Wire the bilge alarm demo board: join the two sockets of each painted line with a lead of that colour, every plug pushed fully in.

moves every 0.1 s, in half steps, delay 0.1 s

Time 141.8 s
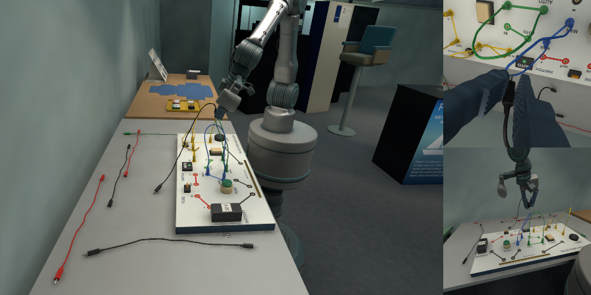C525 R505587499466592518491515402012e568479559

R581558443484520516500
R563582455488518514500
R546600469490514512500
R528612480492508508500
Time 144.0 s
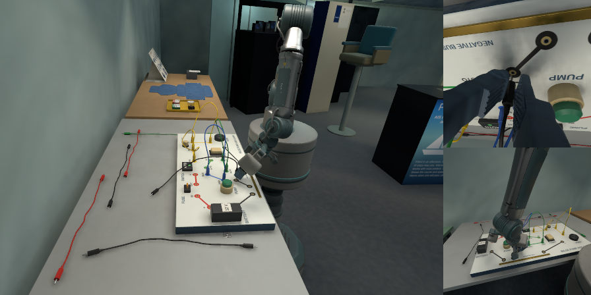C525 R525641484454588512470497405012e565499517

R502504502
R502504502
hold
hold
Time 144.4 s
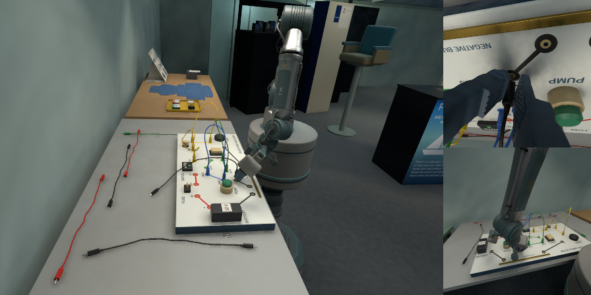C525 R525642484453588512470497405012e565499516

hold
R502504502
R502508502
hold
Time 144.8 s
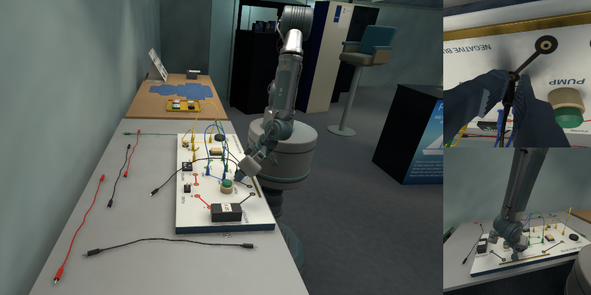C525 R525643484453588512470497405012e565500516

R502502502500502500510
R500500502500502500506
hold
hold
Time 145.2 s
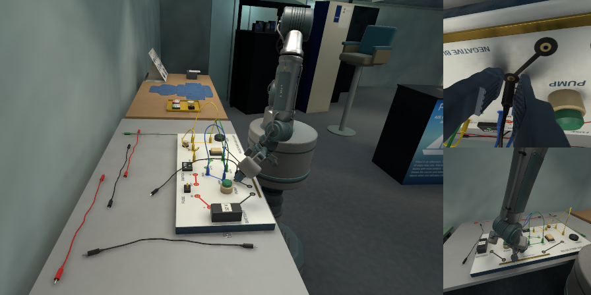C525 R525643484453587513469498405018e565500515

R502494502498500498500
R496480502498500492500
R490464504498498486500
R488458506498498482500
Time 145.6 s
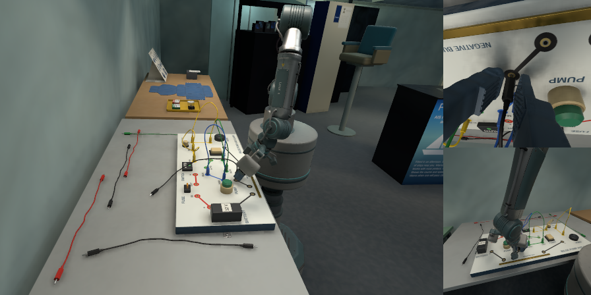C525 R525641484457589512469498405018e564499517

R492462508498500482500
R498480508498500486500
R504496510500500492500
R504502508500500496500
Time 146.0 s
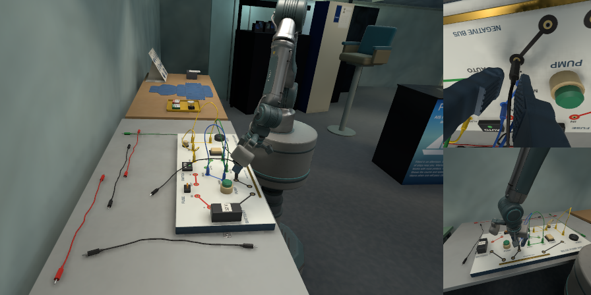C525 R523635485467594510470500405018e561493526

hold
hold
R502498502500500500482
hold
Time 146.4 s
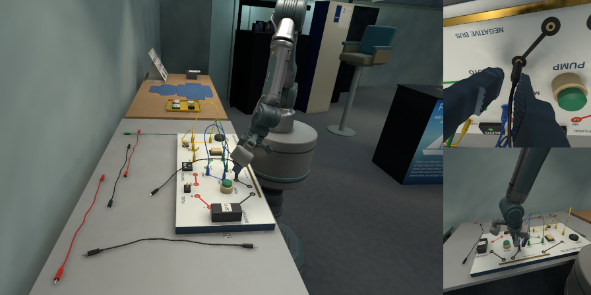C525 R523636486468594510470500405018e561493526

hold
hold
R502498502
R502504502
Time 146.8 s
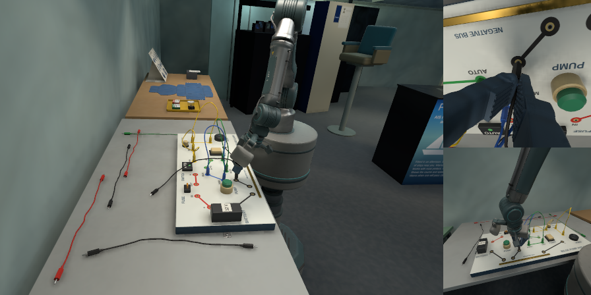C525 R523636485468594510470500405002e561493526

R502512502
R502518504
R502518506
R502520506
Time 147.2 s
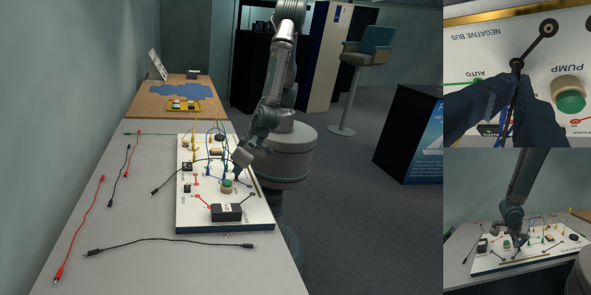C525 R524637485468594510470500405002e560494525

R500522506
R500520506
R500520506
hold
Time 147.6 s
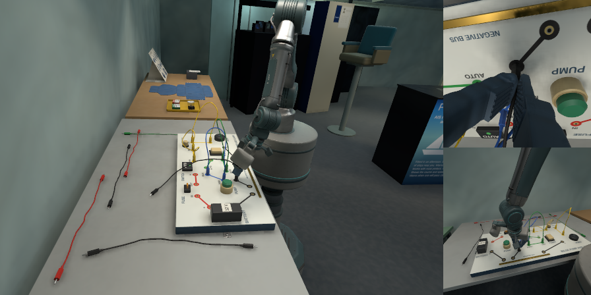C525 R524638485468594510470500405002e560495524

hold
hold
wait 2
R502510506
R504502506502500500518
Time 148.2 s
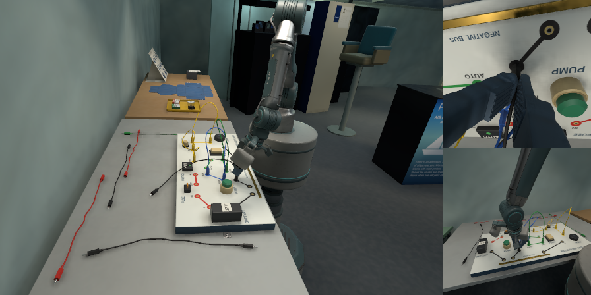C525 R524638485468594510470500405002e560495524

hold
hold
R502502504
R504496502
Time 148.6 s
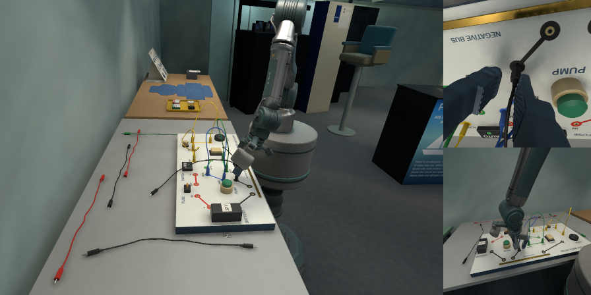C525 R524638485468594510470500405020e561495524

R514474496
R524442488498500500500
R526408484
R520388486496502498535
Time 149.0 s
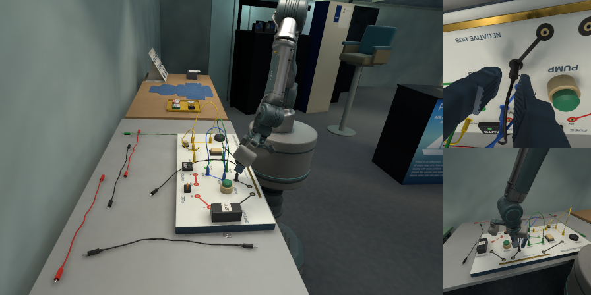C525 R526632484468594510470500405020e563492528

R496382488490506494500
R470384490484512490500
R448390489478516486500
R434400487474518482500
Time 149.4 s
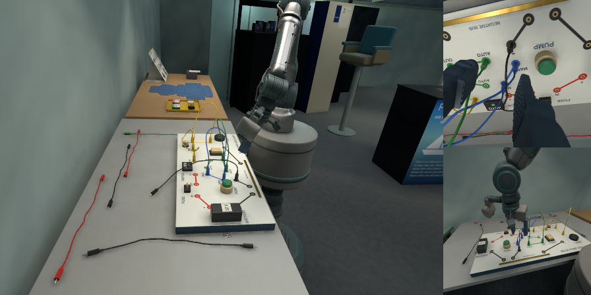C525 R526608481472596504466494406055e567483545

R416422483468522478500
R402450479462526476479
R396482477458530474500
R396506477456530473500
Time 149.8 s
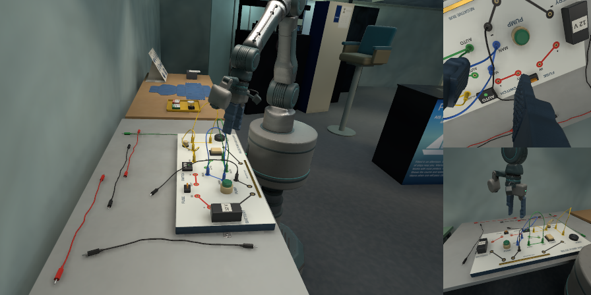C525 R508592477487598485449480416055e563481555

R398516477454530473500
R400516479454532473500
R402526479454532473500
R402542479456530473500
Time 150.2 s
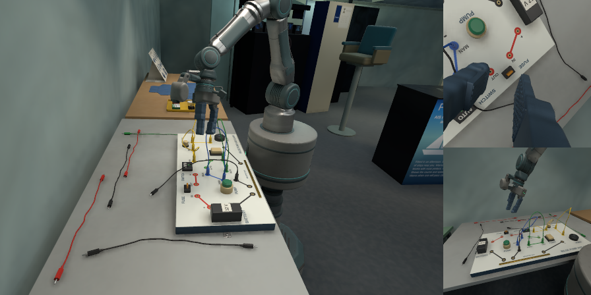C525 R486594472500590456427470439034e548485553

R408564479458528476500
R416580481460526478500
R426590483462526478500
R430594485464524478500
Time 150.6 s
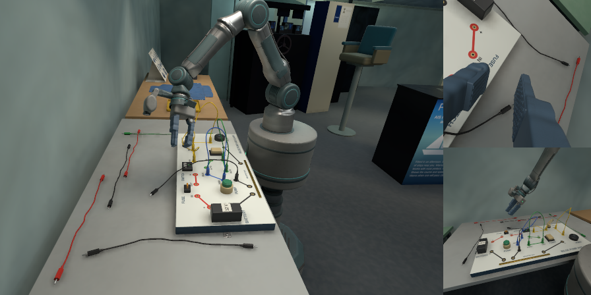C525 R465607468503572430411471466034e526497548

R436598485464524478500
R440600485462526478500
R454600489464526478500
R468594492470522480500
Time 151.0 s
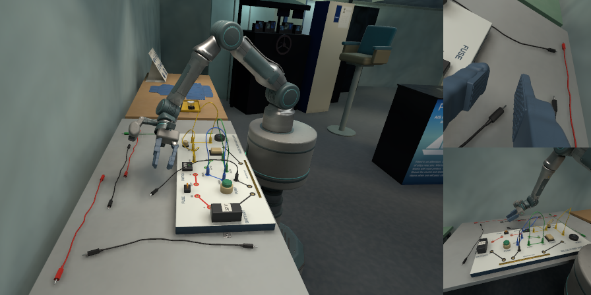C525 R450628465499551414402480490034e504519545

R484576494480512488500
R496556496
R504528498
R506508500
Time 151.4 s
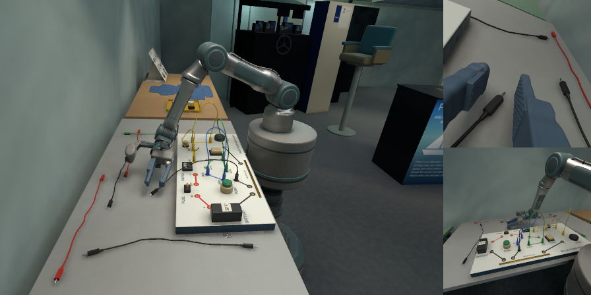C525 R444644463494537407401489502034e493537542

hold
hold
R504498500
hold
hold
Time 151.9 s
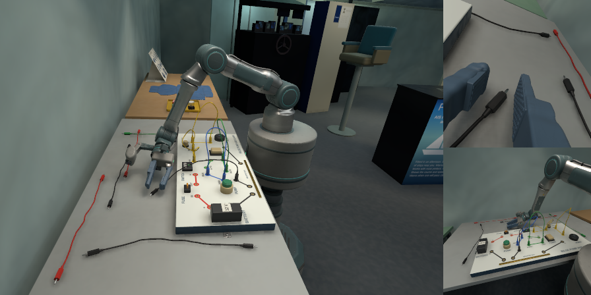C525 R444646463494538408401489502034e493538542

R504496500
hold
R504496500
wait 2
R504504502500500500494
R506510504
R504514504
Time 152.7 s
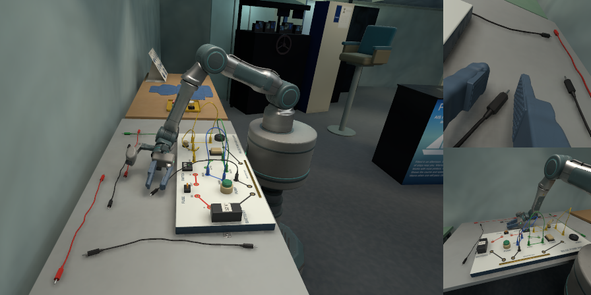C525 R445646463494538408401489502033e493539542

R502512502
R502508502
R502504502
R502502502
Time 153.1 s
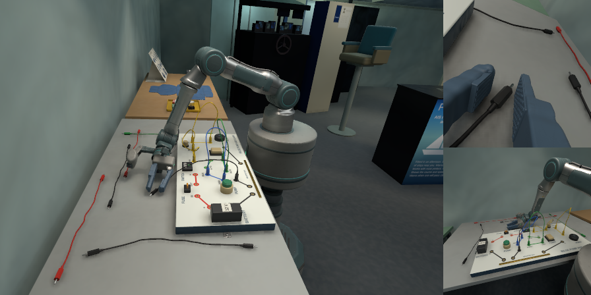C525 R445649463494538408401489502028e492541541

R502502500
R502502500
R504500502500500500489
R506502502
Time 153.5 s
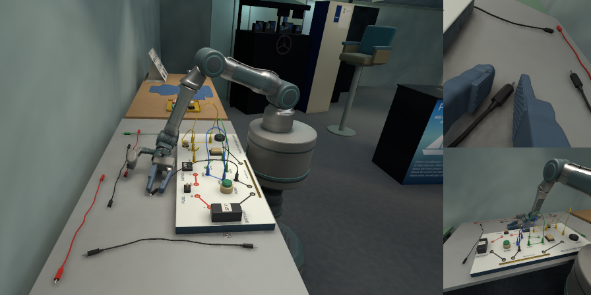C525 R445650463494538408401489502028e491542541

R508504502500500500485
R508506502
R508506502
hold
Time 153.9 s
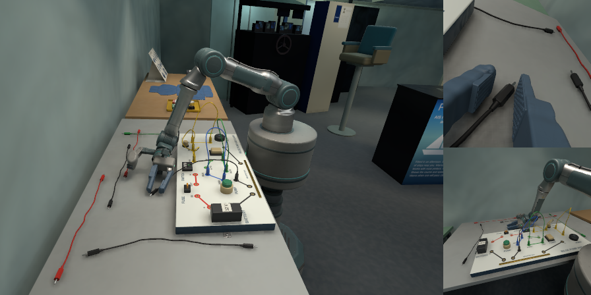C525 R445650463494537407401490503027e491542541

R504506502502500502484
hold
hold
hold
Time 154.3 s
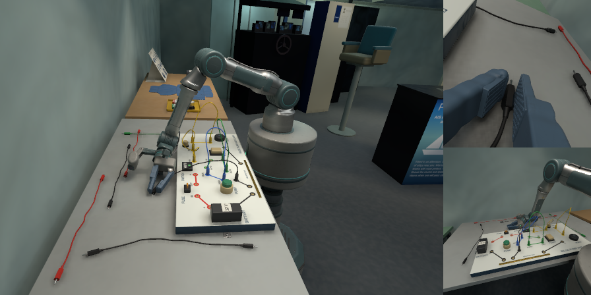C525 R446651463494537407401490502012e491542541

R502502502500500500496
hold
hold
R506472502504498502500
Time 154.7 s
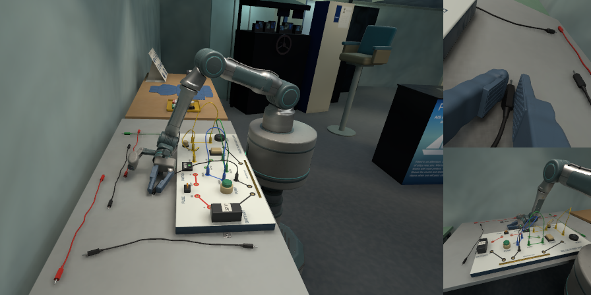C525 R446651463494537407401490502012e491543541

R514440502510496504500
R524406502520492510500
R536394504528486514500
R544390507534484516500
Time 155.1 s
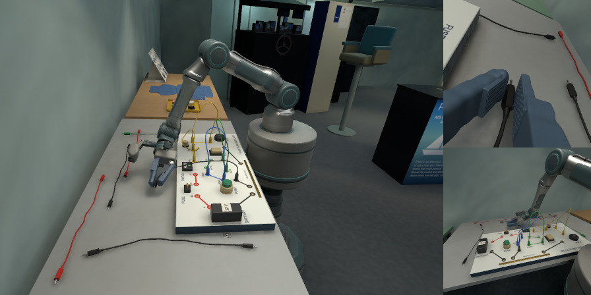C525 R448640463495543410401486498012e497530542

R552392509536484516500
R562396509534484514500
R568400509532484514500
R576404509534484514500
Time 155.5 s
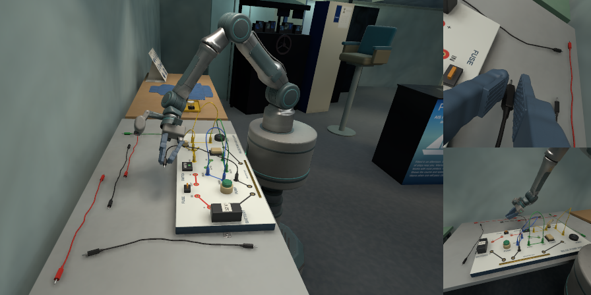C525 R459618465499564423404477483012e516506545

R582410511536484516500
R590420511536484516500
R596432511538482516500
R602444513542480518500
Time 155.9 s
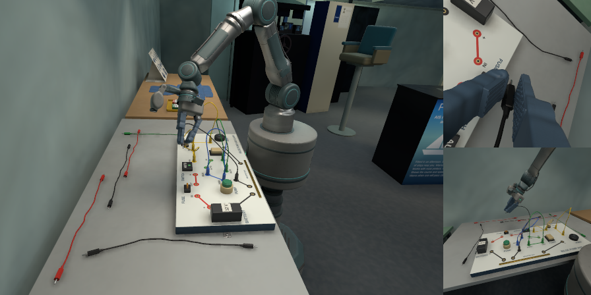C525 R476599467498580441410472466012e539490550

R606458513544480521500
R612472515546480521500
R616482515548480521500
R618494517548480521500
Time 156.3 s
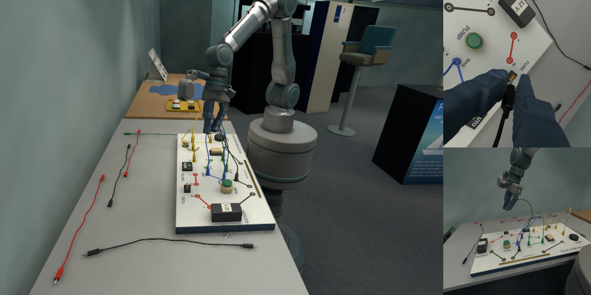C525 R498590469492594467421474445012e557482553

R616510517548480521500
R608538515544482519500
R596564511538484516500
R578586509530486512500
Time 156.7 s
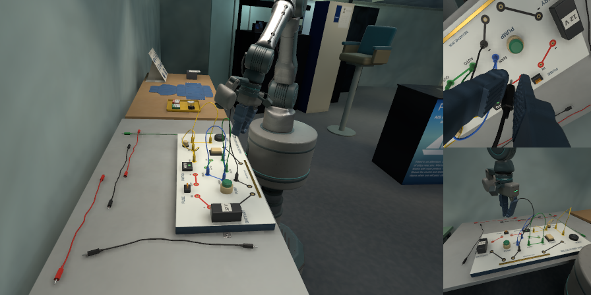C525 R521593472479598498434484427012e567482549

R562600509524490510500
R544610509518492508500
R534612506516492506500
R524610504510494504500
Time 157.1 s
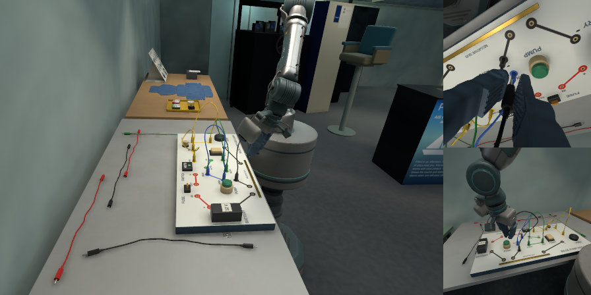C525 R535614473470594514441494419012e569488533

R516604502506496502500
R508584504
R502560502500500500500
R500532502
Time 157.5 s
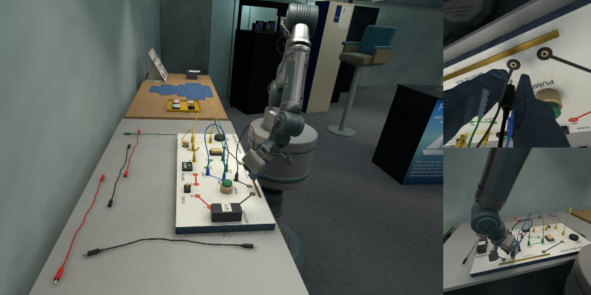C525 R538636473468593519444498417012e569499517

R502512502
R502500502
hold
hold
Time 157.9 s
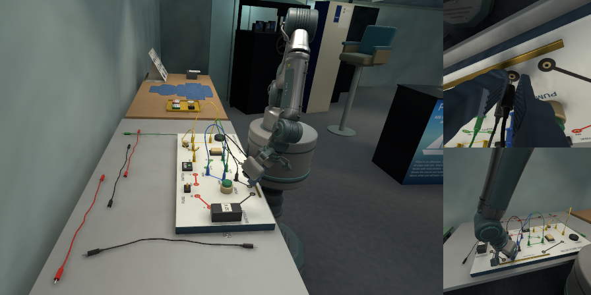C525 R538641474468593519444497417012e568501514

R500498502
hold
R498498504
R498498504
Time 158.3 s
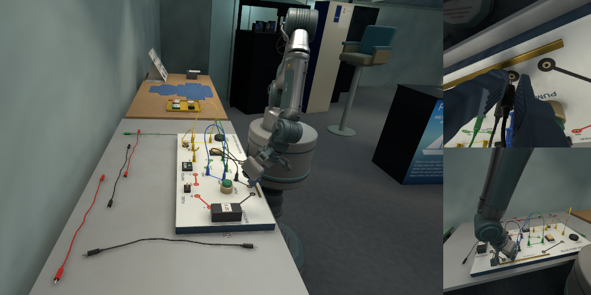C525 R538641474468593519444497417012e568501514

hold
hold
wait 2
R500500502
R500502502
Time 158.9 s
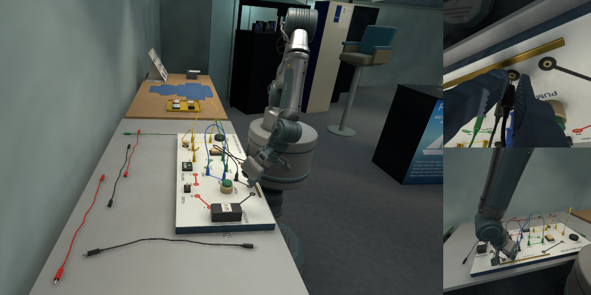C525 R538641474468593519444497417012e568501514

R502504502
R502504502
R502504502
R500504502
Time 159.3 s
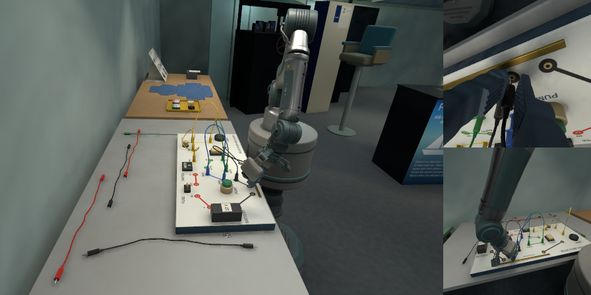C525 R538642474468593519444497417012e568502513

R500502502
R500502500
hold
R502500502
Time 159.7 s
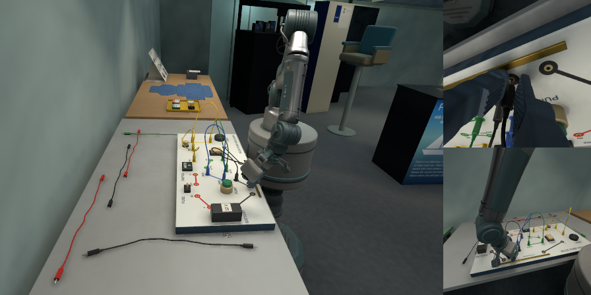C525 R538643474468593519444497417012e568502512

hold
hold
hold
R500502502
R500506502
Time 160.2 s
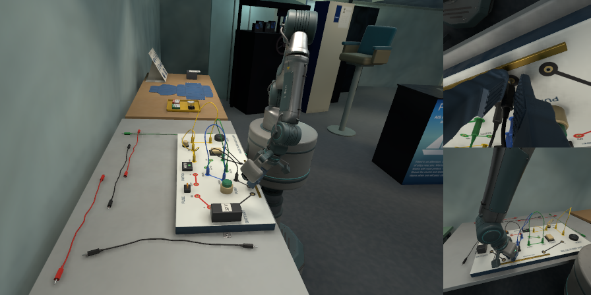C525 R538643474468593519444497417012e568502512

hold
R500500502500500500510
R500500502500500500506
hold
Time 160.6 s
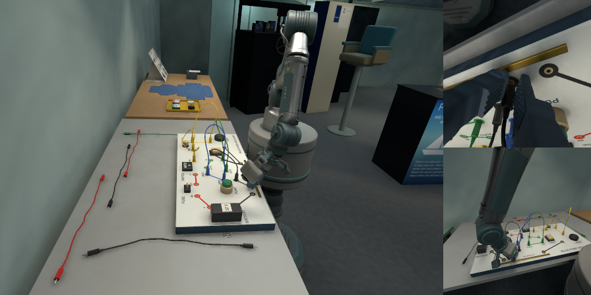C525 R538644474468593519444497417012e568503511

hold
R500494502
R496476504498500496500
R490458508496500490500
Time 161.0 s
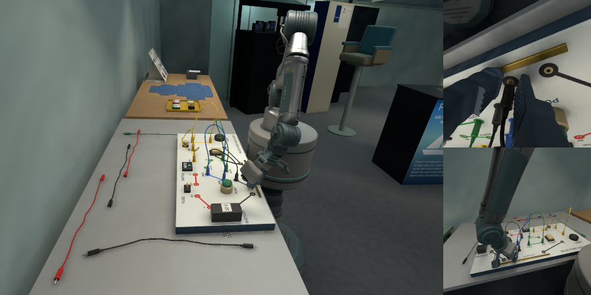C525 R538644474468593519444498417018e567503511

R488452510494500486500
R492460508494500486500
R500478508496500490500
R504496508498500494500
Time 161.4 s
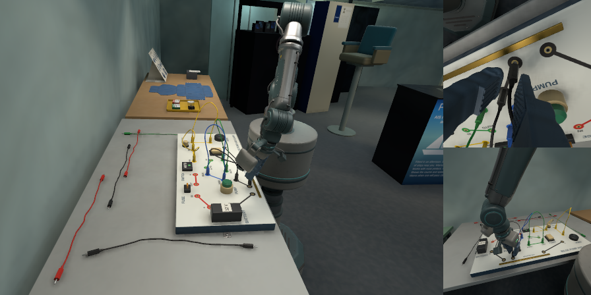C525 R535635475477596515443500418018e565497520

hold
hold
hold
R502498502500500500482
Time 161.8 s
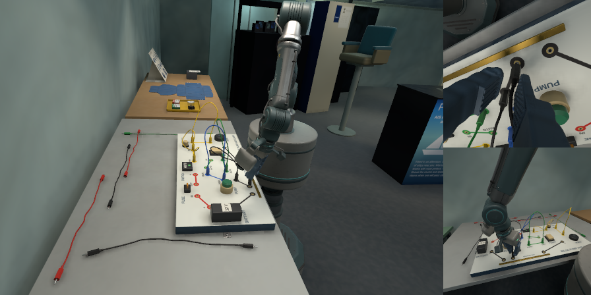C525 R536635476479597515443500418018e564496521

hold
R502498502
hold
hold
hold
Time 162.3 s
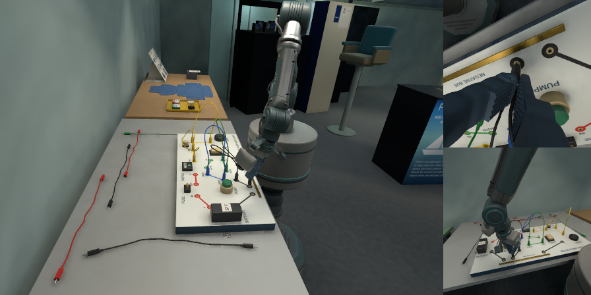C525 R536636476479597515443500418002e564496521

R502500504
R502508504
R502514504
R502518502
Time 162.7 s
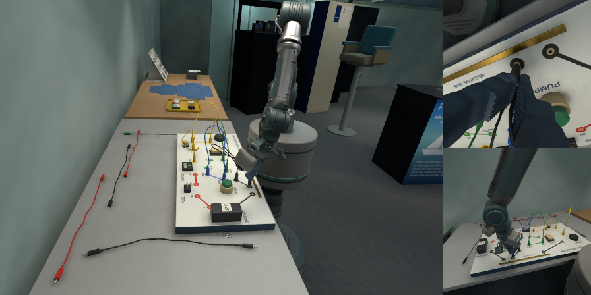C525 R536637476478597515443500418002e564496521

R502518504
R502518504
R500516506
R500516506
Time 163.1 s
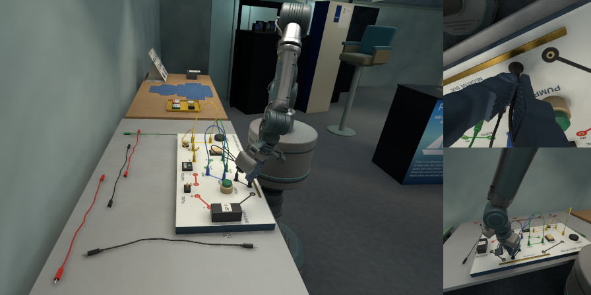C525 R536638476478597514443500418002e564497519

R500518506
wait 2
R502510506
R502504504502500500518
R502502504
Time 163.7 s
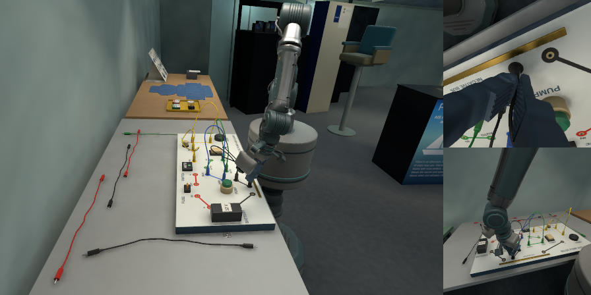C525 R536638476478597515443500418002e564497519

hold
hold
R502498504
R510478496498500498500
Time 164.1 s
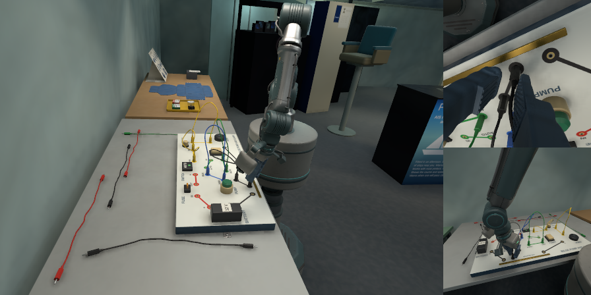C525 R536638476478596515443500418020e564497519

R520452486496500496500
R532422478492500490500
R542406475488500484535
R546400471488500480500
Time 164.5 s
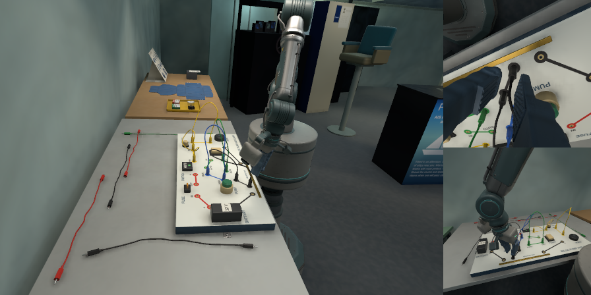C525 R541627472483598511443500418020e566493525

R548400471488500480500
R548398469488500480500
R546398471490500484500
R540408476494500490500
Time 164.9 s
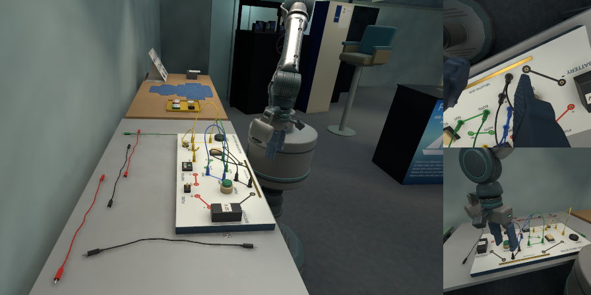C525 R551605465497600502443500418055e570485539

R534422480
R524442484
R516460490
R508478496
